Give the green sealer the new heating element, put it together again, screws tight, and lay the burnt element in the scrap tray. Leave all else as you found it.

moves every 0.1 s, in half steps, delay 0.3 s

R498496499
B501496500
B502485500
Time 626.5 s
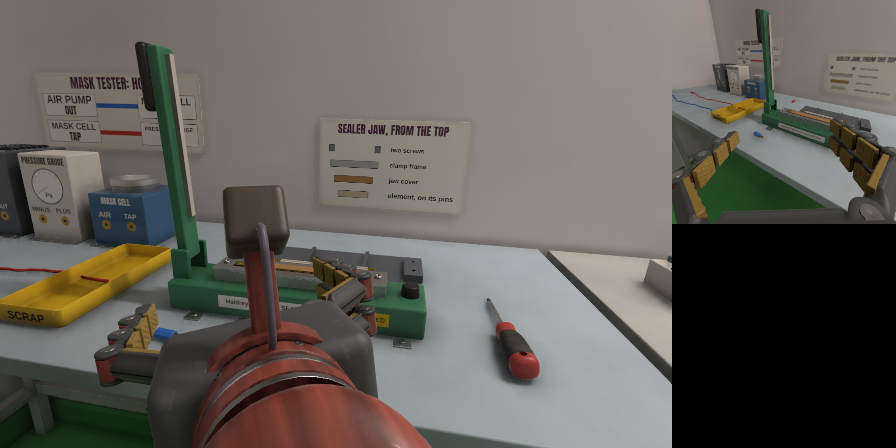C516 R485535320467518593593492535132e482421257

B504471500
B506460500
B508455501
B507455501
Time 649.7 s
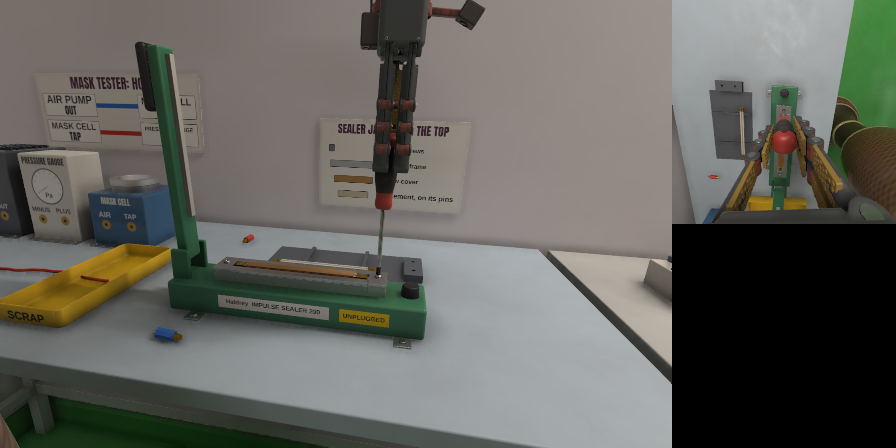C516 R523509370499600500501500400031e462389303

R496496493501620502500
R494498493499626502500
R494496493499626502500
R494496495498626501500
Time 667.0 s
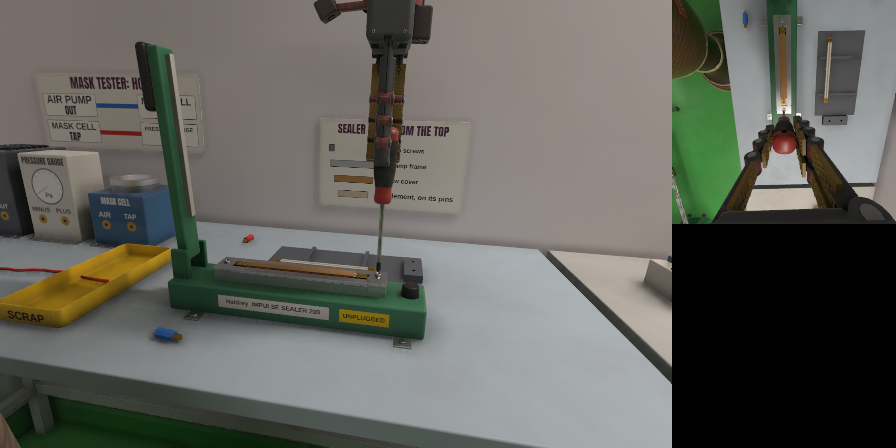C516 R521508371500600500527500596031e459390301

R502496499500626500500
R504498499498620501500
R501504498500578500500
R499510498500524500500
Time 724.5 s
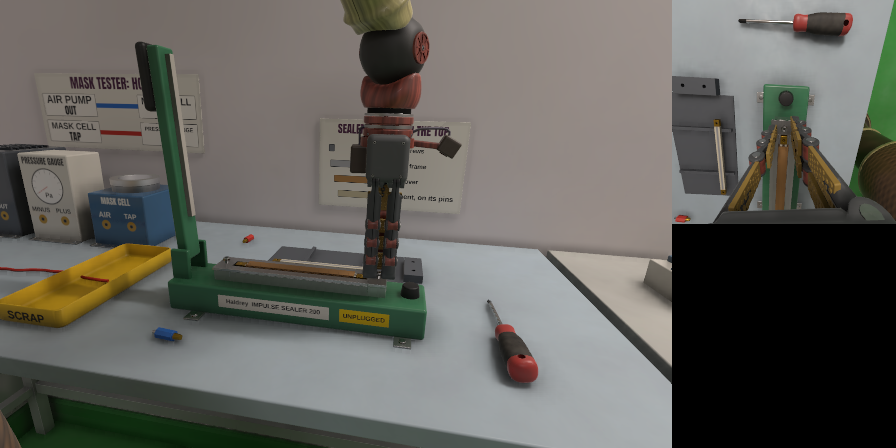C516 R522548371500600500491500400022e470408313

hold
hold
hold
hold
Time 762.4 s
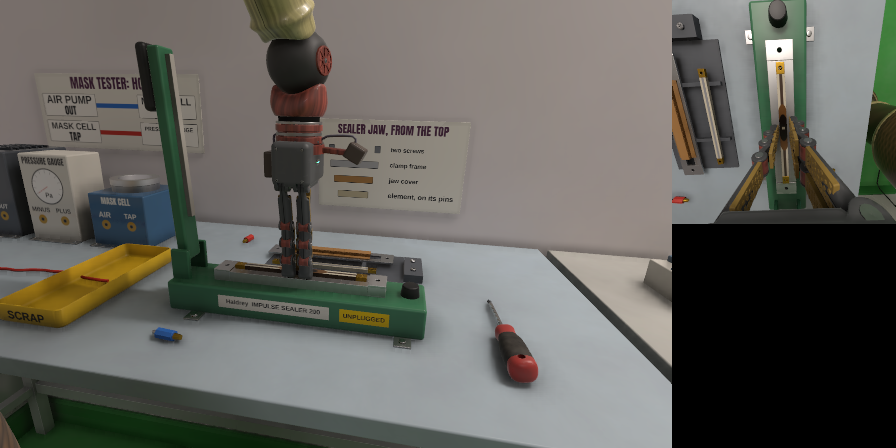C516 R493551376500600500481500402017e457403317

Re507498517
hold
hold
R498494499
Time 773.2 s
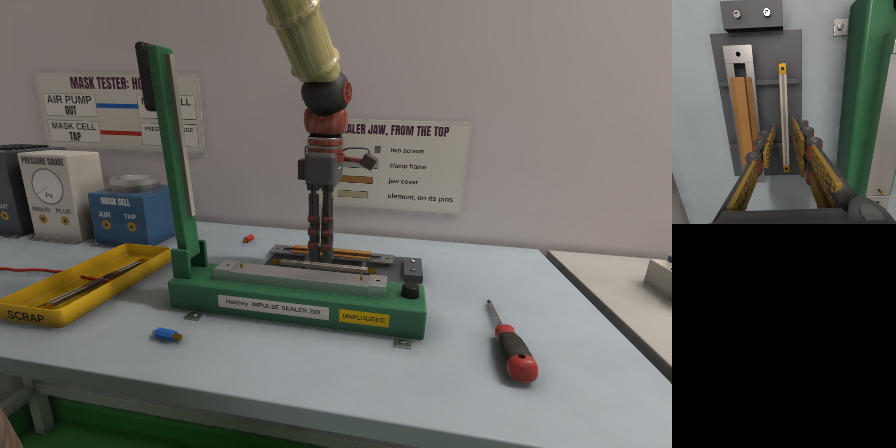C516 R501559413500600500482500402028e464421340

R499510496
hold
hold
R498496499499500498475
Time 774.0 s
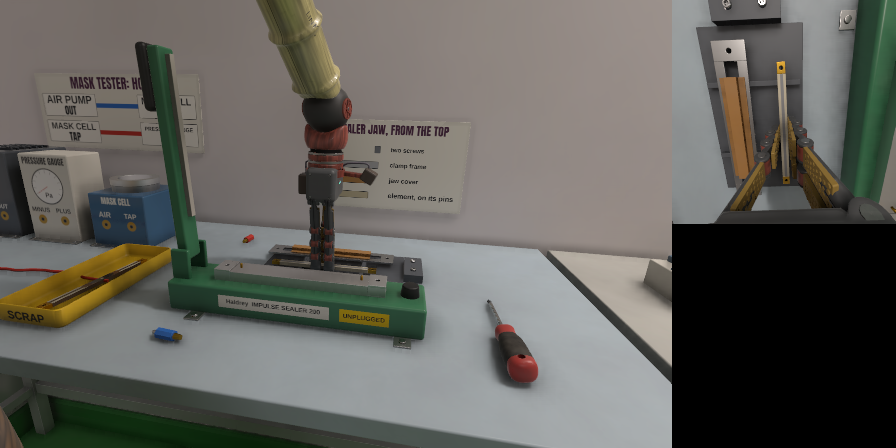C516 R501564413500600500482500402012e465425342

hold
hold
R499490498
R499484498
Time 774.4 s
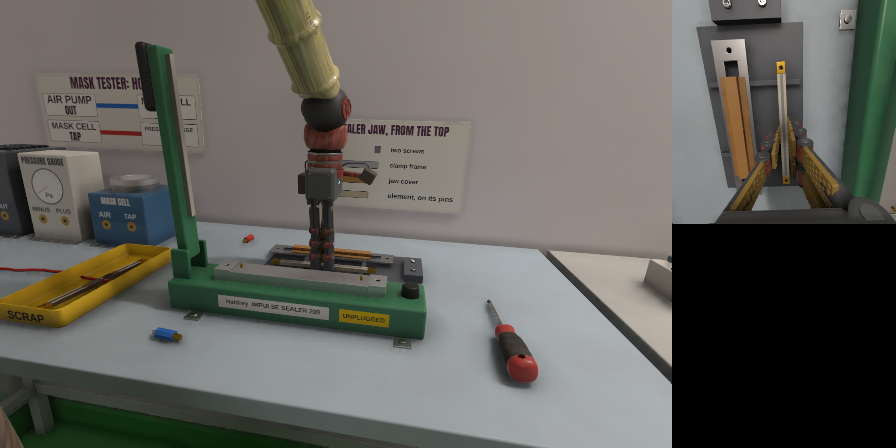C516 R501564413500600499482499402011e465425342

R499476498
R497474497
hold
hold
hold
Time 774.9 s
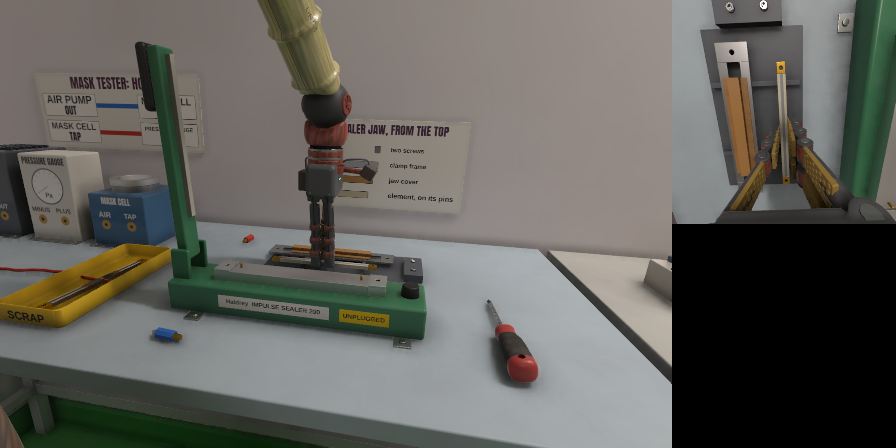C516 R501562413500600500482500402011e465424341

hold
R497478489
R492458473
R486432446
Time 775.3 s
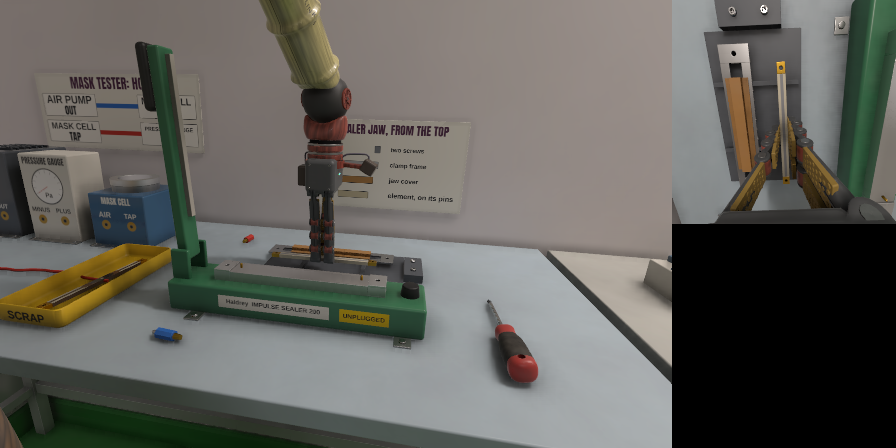C516 R501560413500600499482499402011e464423341

R480420418
R477420401
R476436390
R475466388
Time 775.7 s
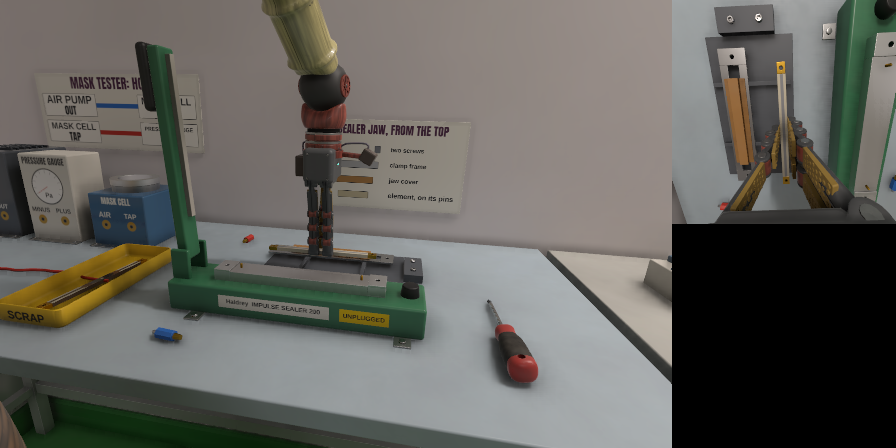C516 R500554408500600500482500402011e462416335

R478494400
R485520427
R492532459
R495530483
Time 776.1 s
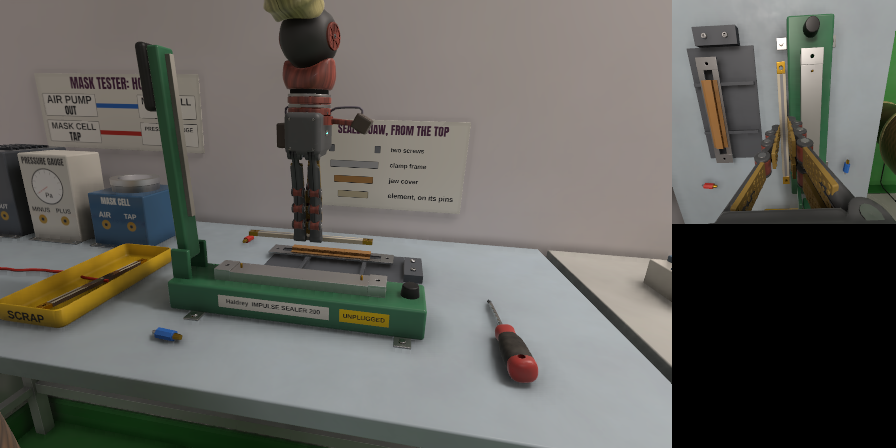C516 R495541387501600501482501402011e457401318

R496518495
R498504499
hold
hold
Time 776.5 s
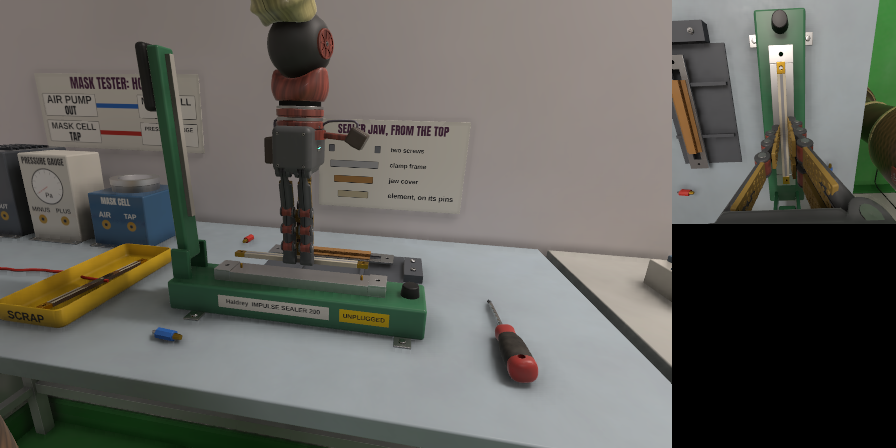C516 R493547376500600499482499402011e457400316

hold
R499496498
hold
hold
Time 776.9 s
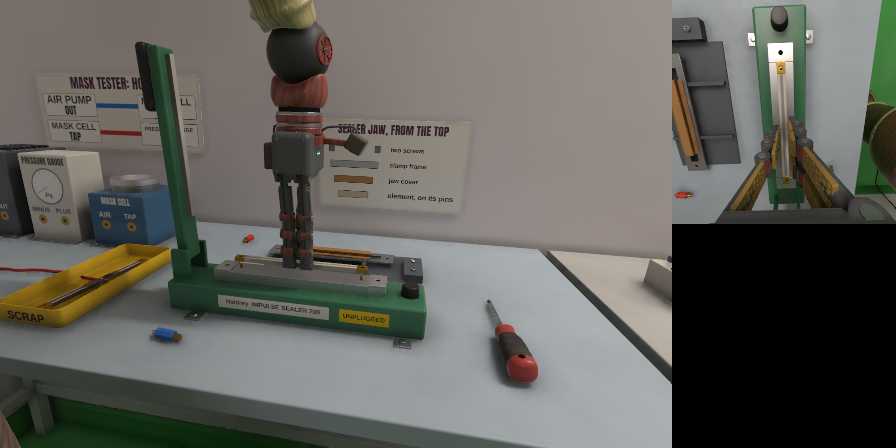C516 R493548376500600500482500402011e457401316

hold
R498500499
R496502499
R496508499
R498510499
R499510496
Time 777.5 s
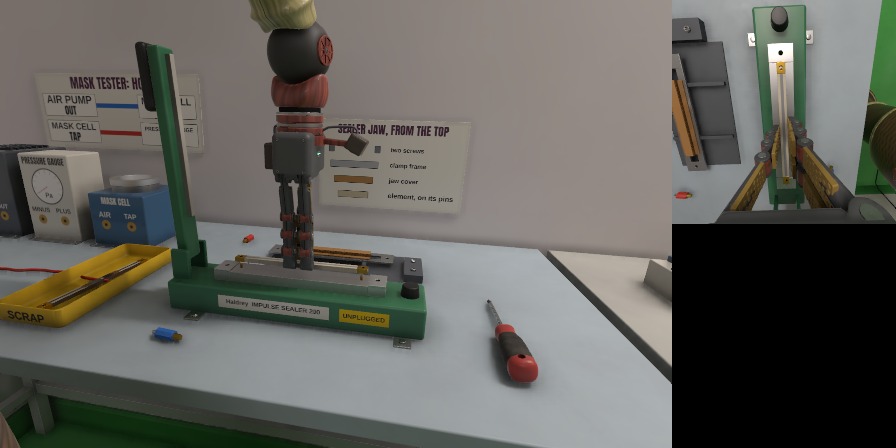C516 R493548376500600499482499402011e457401316

R499506496502502499500
hold
hold
R498496499
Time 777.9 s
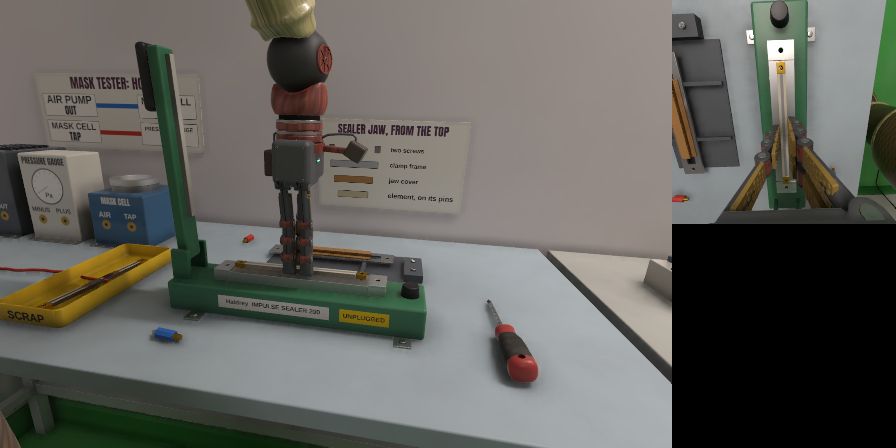C516 R493550377500600499482499402011e457402317

hold
R498498499500500500512
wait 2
R499496498
hold
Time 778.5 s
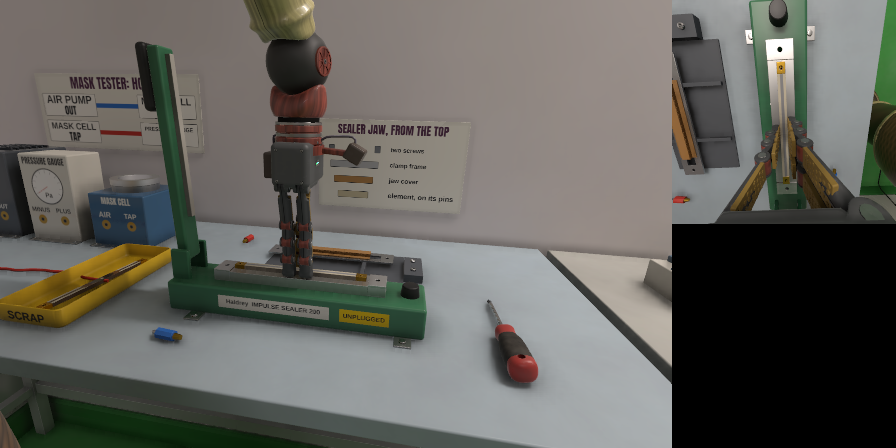C516 R493551377500600500481500402011e458402317

hold
hold
hold
R497492497
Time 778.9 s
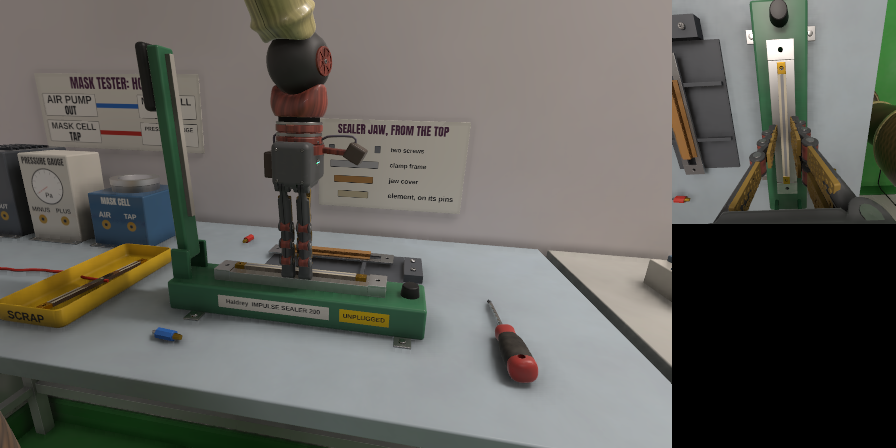C516 R493551377500600500481500402023e458402317

R498482499500500500507
R502464514
R506452534
R512452569
R519464599
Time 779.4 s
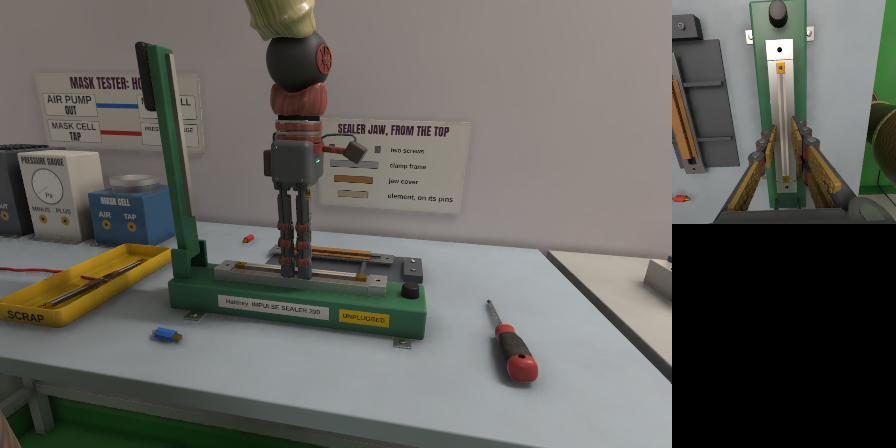C516 R493550377500600500481500402023e457402317

R524486616
R525504618
R524520614
R523528612
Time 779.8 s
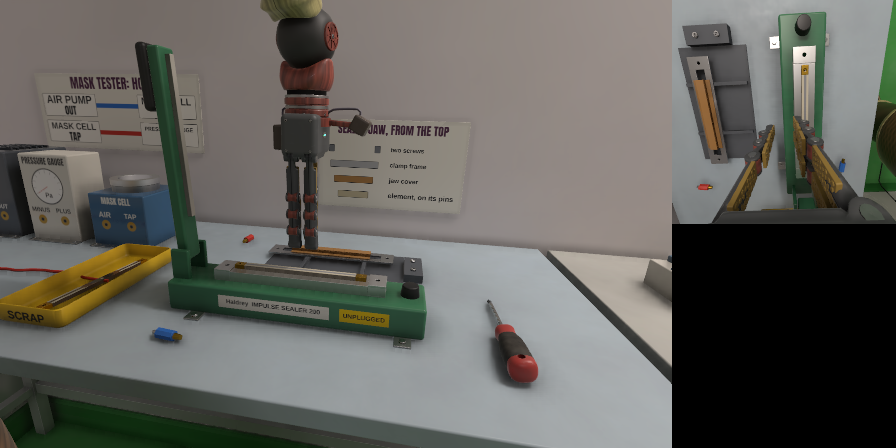C516 R495541389500600500481500402030e457403321

R522538608
R520544603
R515540571
R507528538
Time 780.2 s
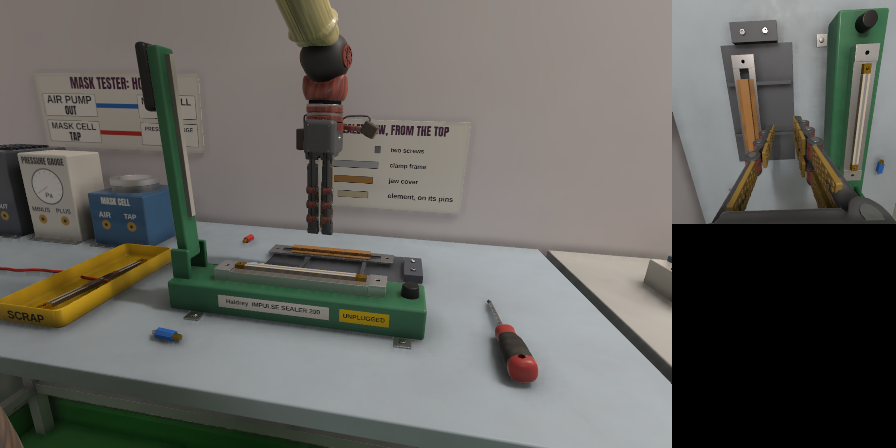C516 R501545414500600499481499402030e462416337

R501510510
hold
hold
hold
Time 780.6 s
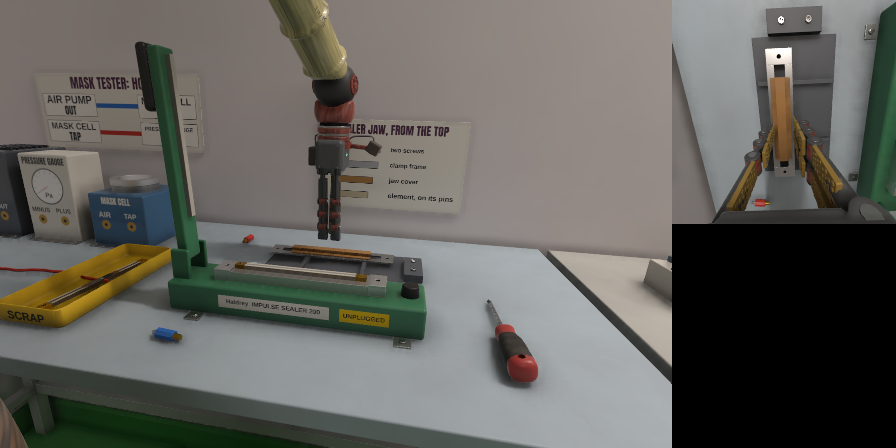C516 R505554430500600499481499402030e465430348

hold
R500498500
R499498498
R499510496
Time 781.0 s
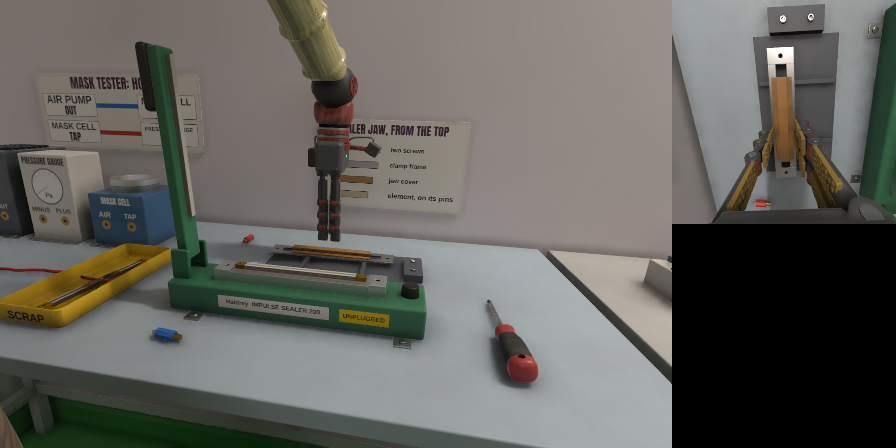C516 R504554430500600500481500402030e465430348

R499524496
R499530498
R499526498500500500493
R499518498
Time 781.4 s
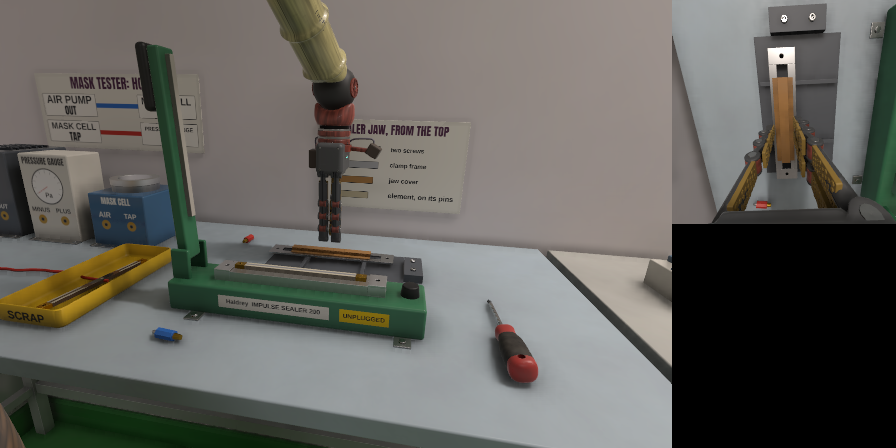C516 R505555430500600500481500402030e466431348

R499510496
hold
R497498497
hold
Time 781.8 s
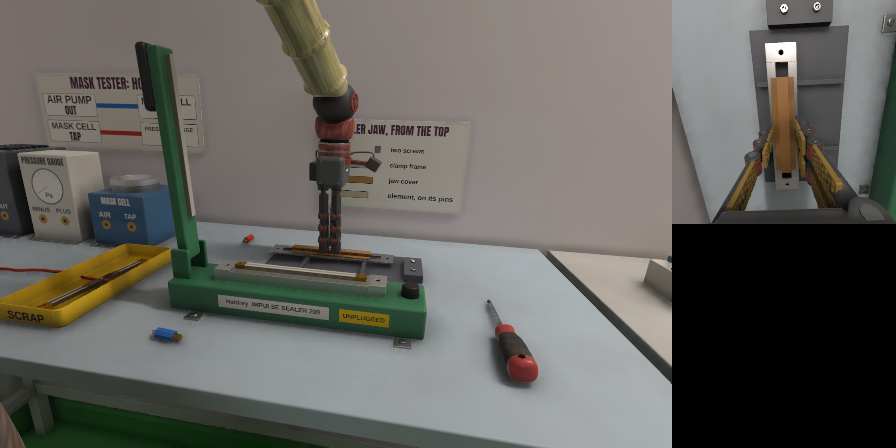C516 R505561430500600500481500402030e467435350

hold
hold
R499496498500500500473
hold
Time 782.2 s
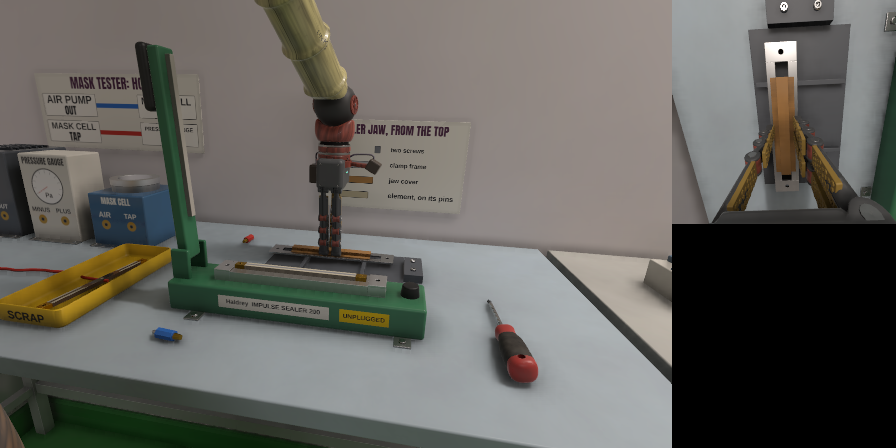C516 R505562430500600500481500402030e467435350

hold
hold
hold
hold
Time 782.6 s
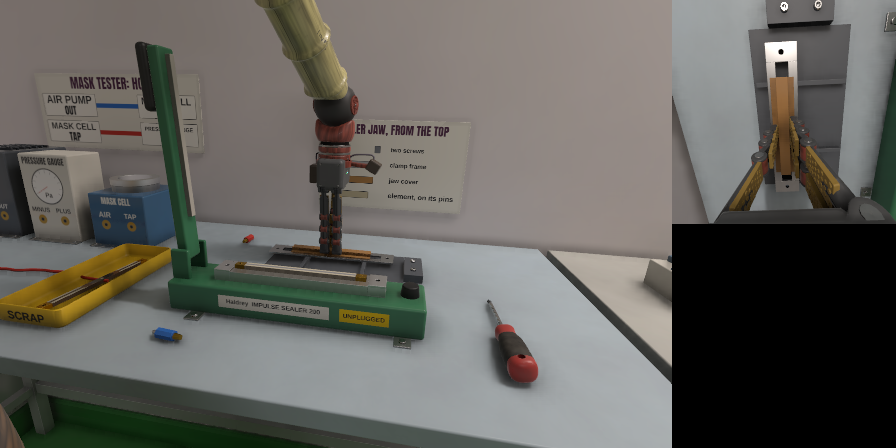C516 R505562430500600500481500402017e467435350

R497494497
R497490497
R498484499
R498476499
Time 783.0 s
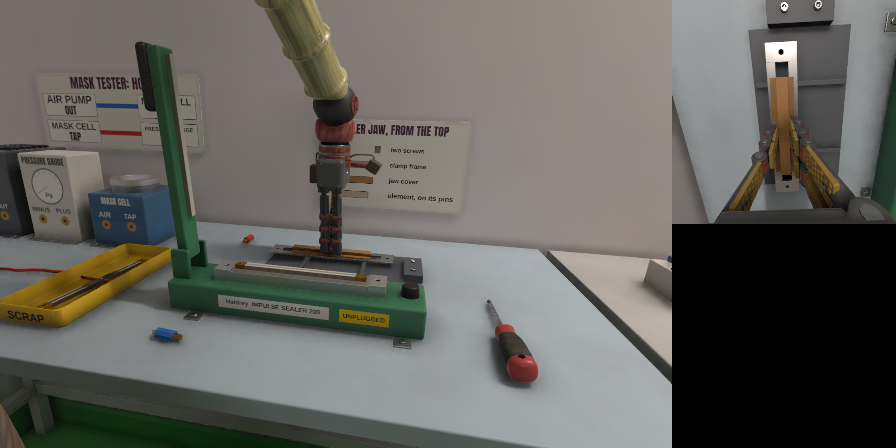C516 R505562430500600500481500402017e467435350

R498474499
R499480496
hold
hold
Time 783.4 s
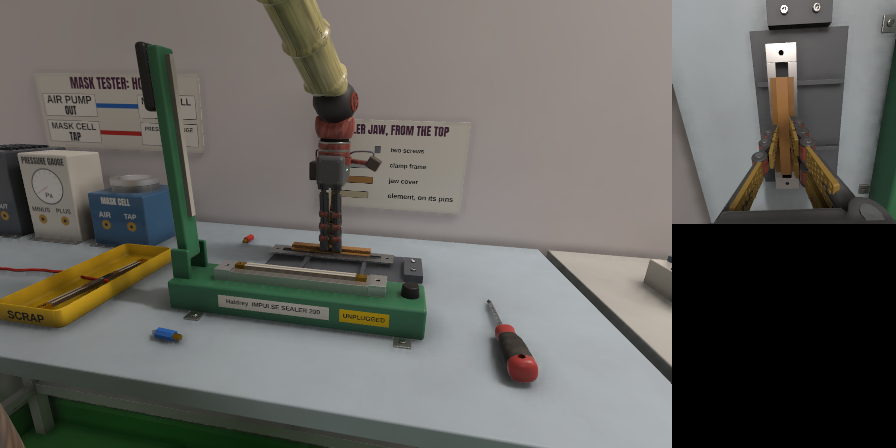C516 R505560430500600500481500402017e466434349

hold
R495488489
R493476475
R486458446
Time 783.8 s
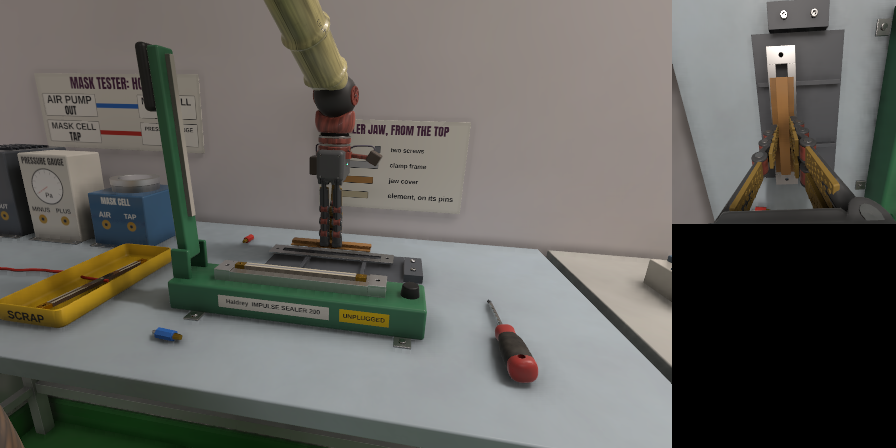C516 R505558430500600500481500402017e466433349

R480446418
R477444401
R475448397
R475458395
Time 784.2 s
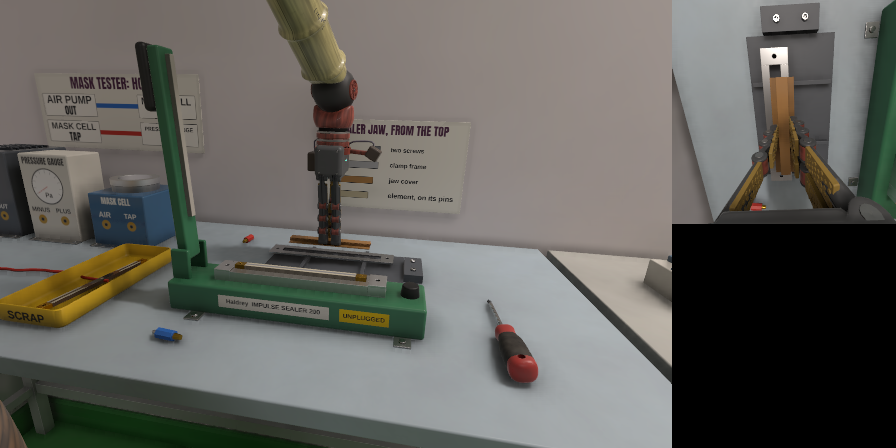C516 R504554425500600500481500402017e465427345

R477464394
R476472392
R479478394
R479492402
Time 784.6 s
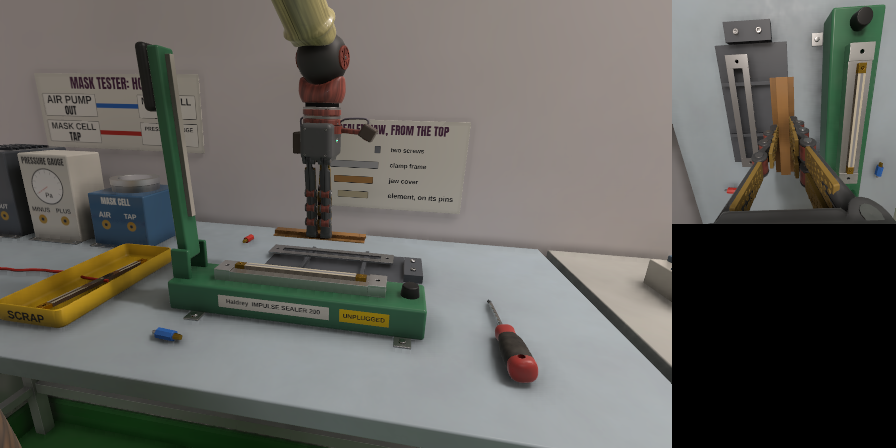C516 R499544405500600501481501402017e460410330

R484508417
R488522447498498501500
R494528473
R497522490
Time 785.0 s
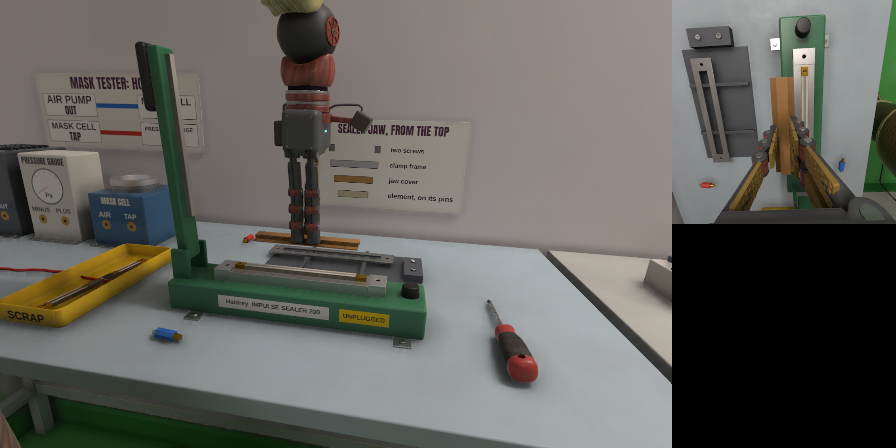C516 R495541384500600501481501402017e456400317

R498514494
hold
hold
hold
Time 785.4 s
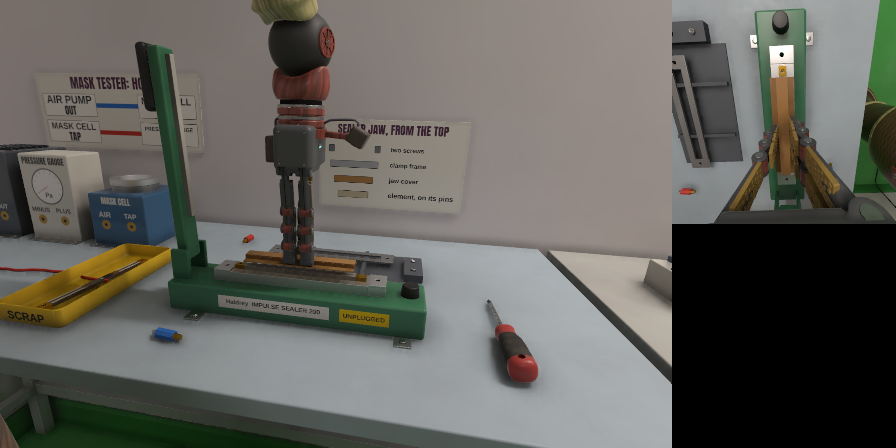C516 R493546377500600500482500402017e457400315

hold
hold
R498500501
R498502499500502500500
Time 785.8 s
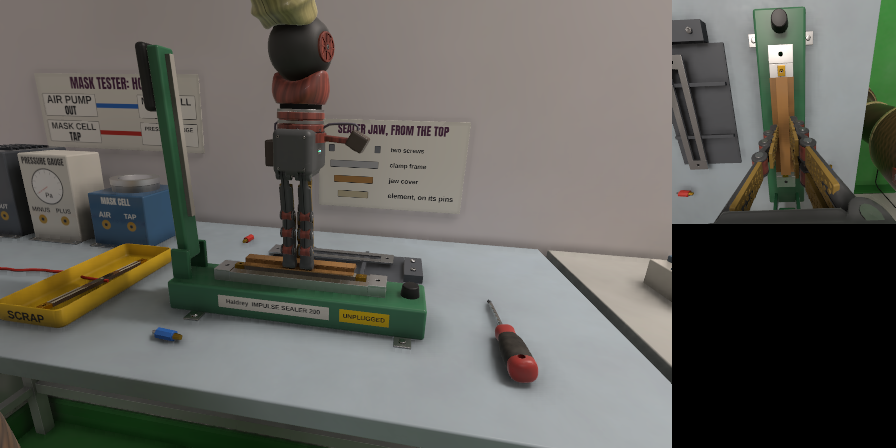C516 R493547376500600500482500402017e457400315

R498508499
R498510499
R497510497
R497506497
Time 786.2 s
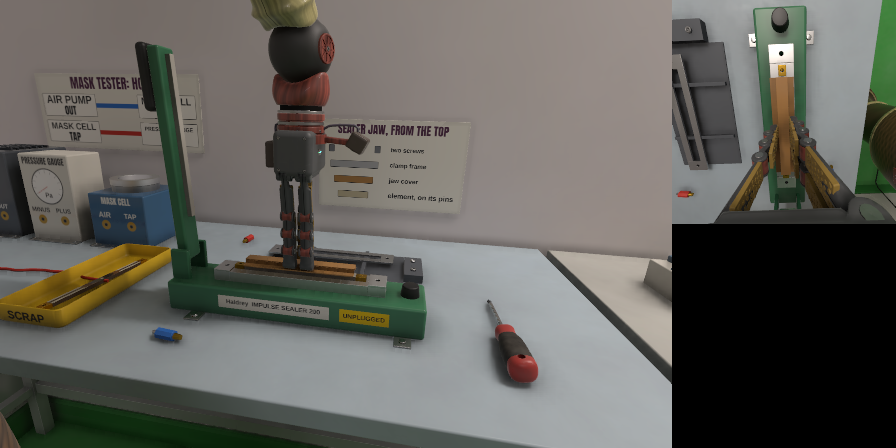C516 R493547377500600500482500402017e457401316

hold
hold
hold
R499498498502500499512
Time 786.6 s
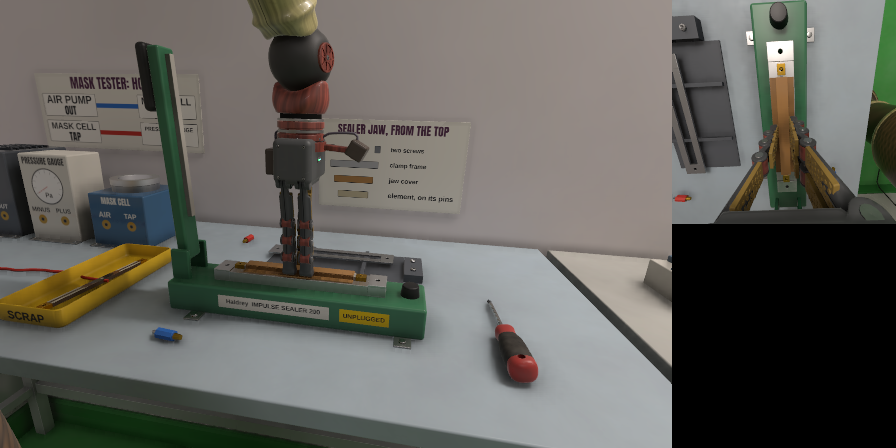C516 R493550377500600500481500402017e458402317

hold
R498498499500500500500
hold
hold
hold
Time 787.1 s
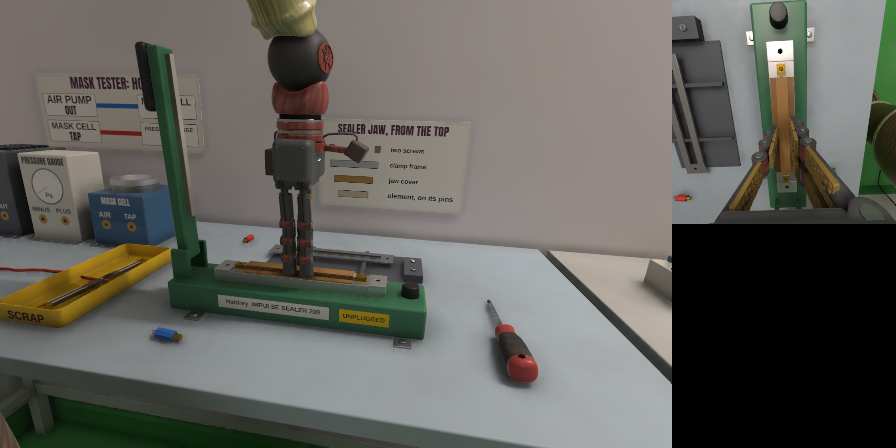C516 R493550376500600500481500402018e458402317

hold
hold
R499490498
R499480498500500500533
R499462502
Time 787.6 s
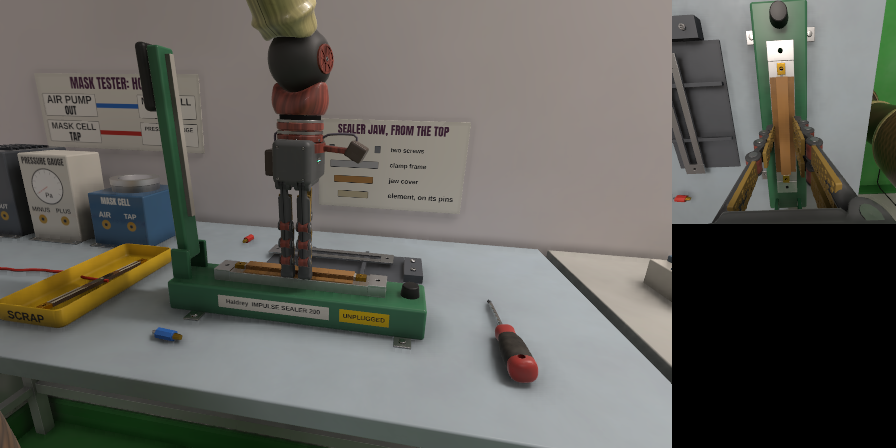C516 R493550377500600500481500402029e458402317

R501448510
R506448534
R511460559
R515486585
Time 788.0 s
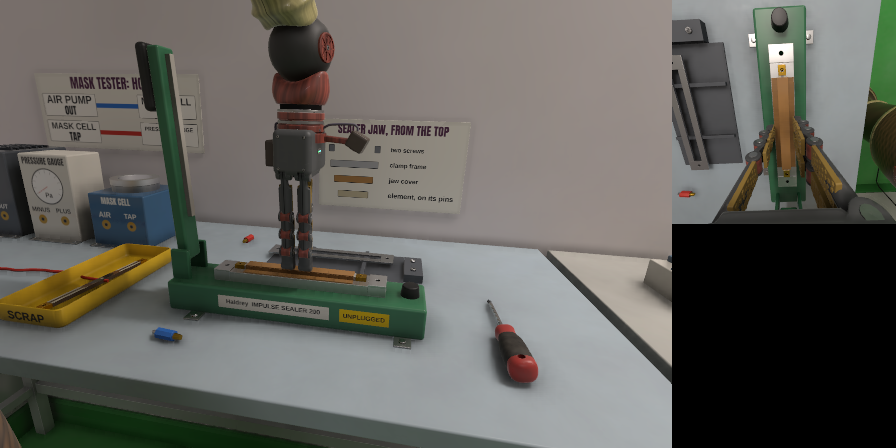C516 R493545377500600500481500402029e457400315

R520506603
R521524606
R521528606
R520536601
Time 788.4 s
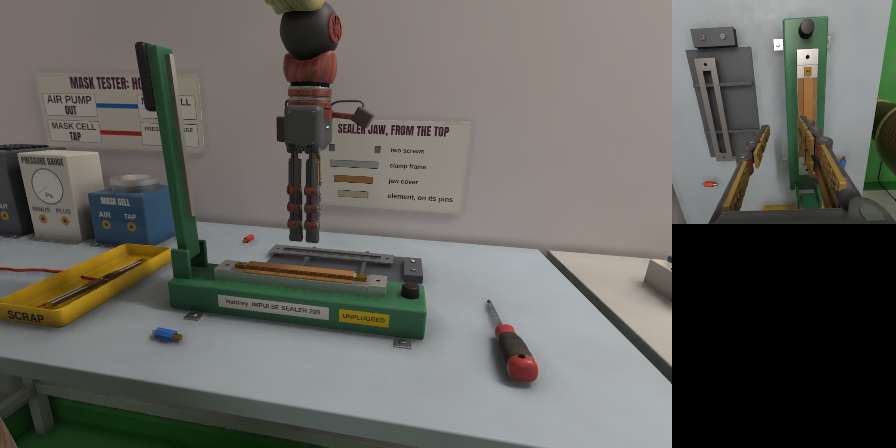C516 R496540391500600499481499402051e457401319

R520540601
R519546599
R519548592
R514542562
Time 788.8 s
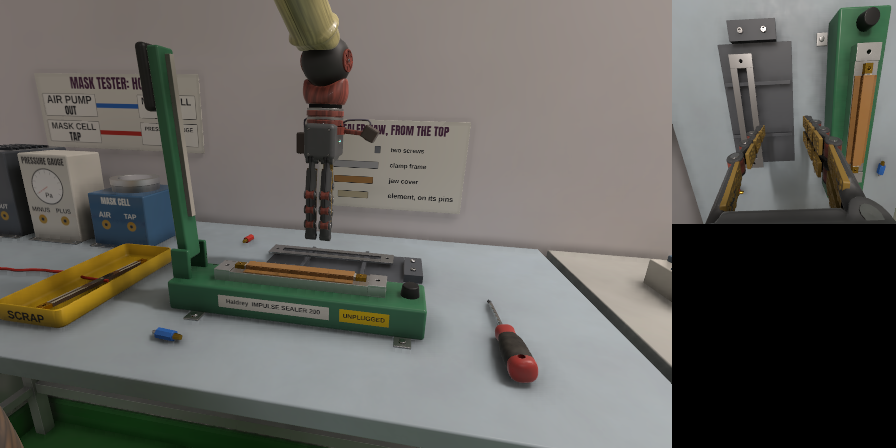C516 R501547413499600499481498402062e462414335

R507528531
R500510508
hold
hold
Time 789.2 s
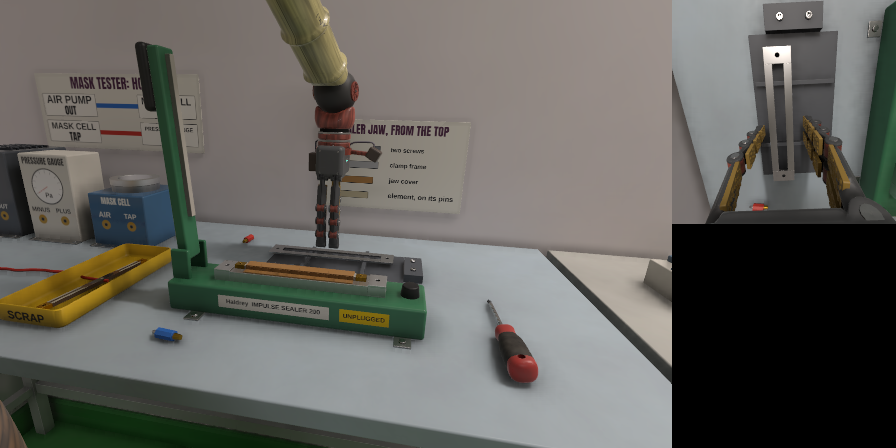C516 R505557429499600498481498402062e466431348

hold
hold
hold
R499510496
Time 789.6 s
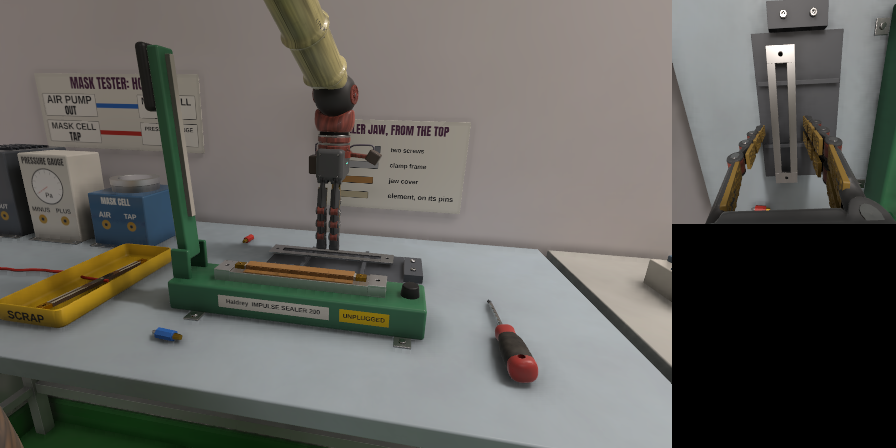C516 R505557430500600500481500402062e466432349

R499524496
R499532496
R499524498502500499489
R499516498
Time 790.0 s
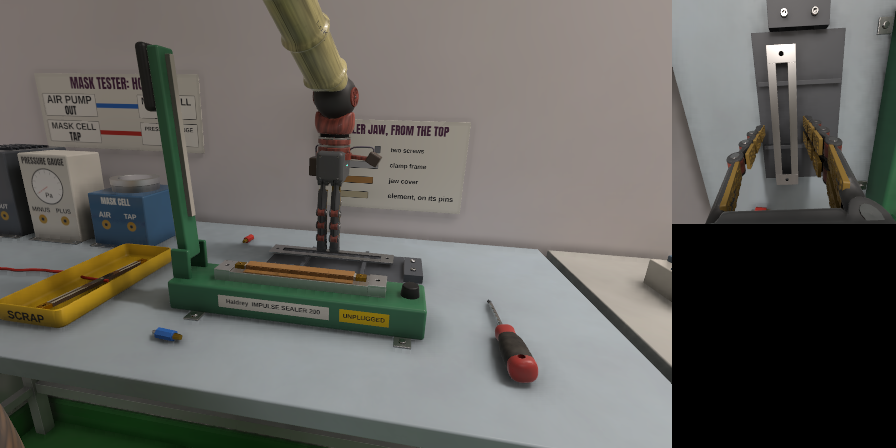C516 R505559430500600500481500402062e466433349

R497508497
hold
R498498499
R499496498500500500460
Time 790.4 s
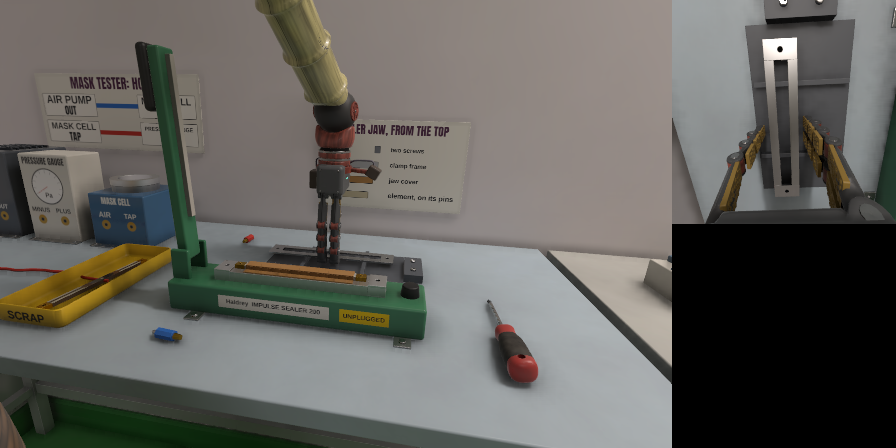C516 R505565430500600500481500402062e467436350

R499496498500500500460
R499494498500500500460
R498496499500500500490
R498496499500500500490
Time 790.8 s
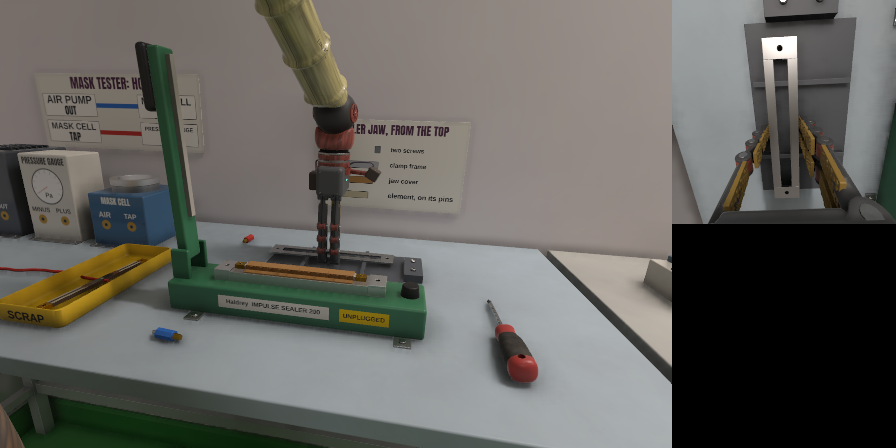C516 R505565430500600500481500402046e467437350

R497496497500500500490
R499494496
R499490496
R499482498
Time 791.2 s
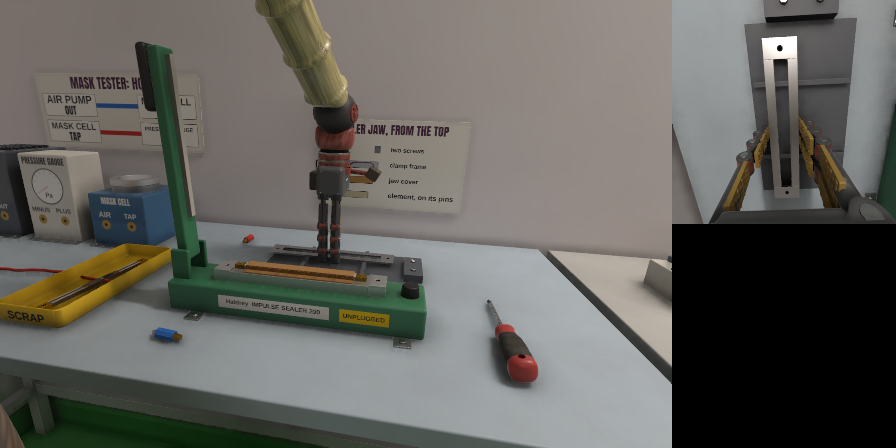C516 R505565430500600500481500402045e467437351

R498474499
R498472499
R497480497
hold
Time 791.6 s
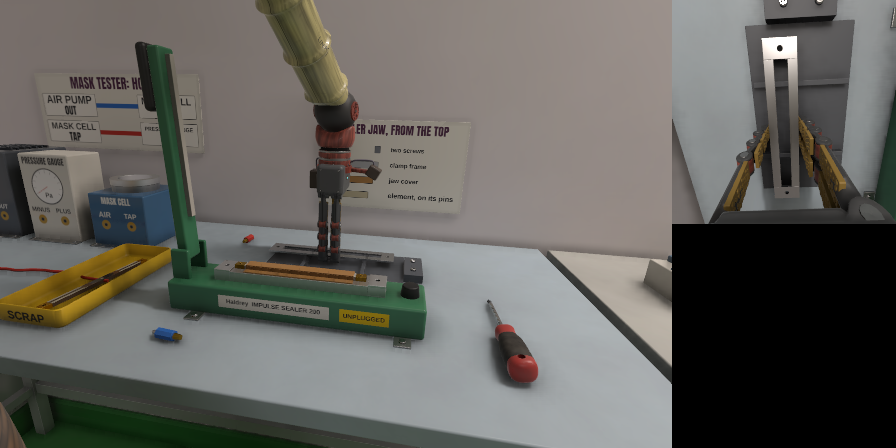C516 R505564430500600500481500402045e467436350

hold
hold
R497482489
R493468475
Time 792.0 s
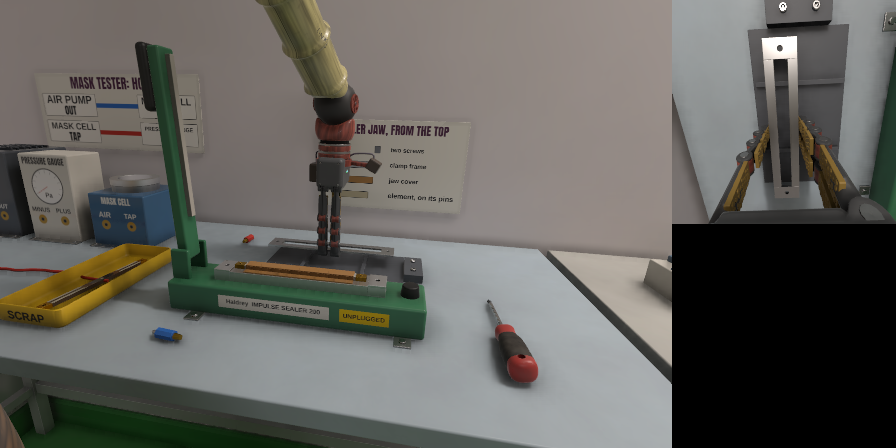C516 R505561430500600500481500402045e467434350

R488448445
R482436420
R480430404
R478434398
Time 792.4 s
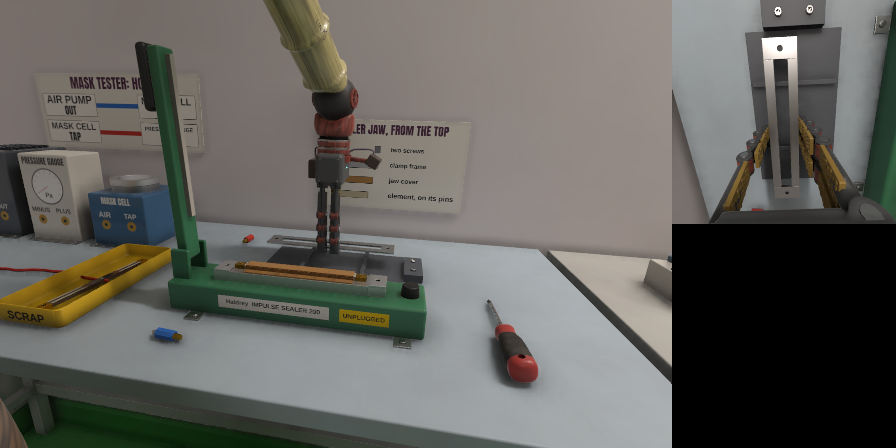C516 R504558427500600500481500402045e466431348

R475446395
R474454393
R475466388
R475478388
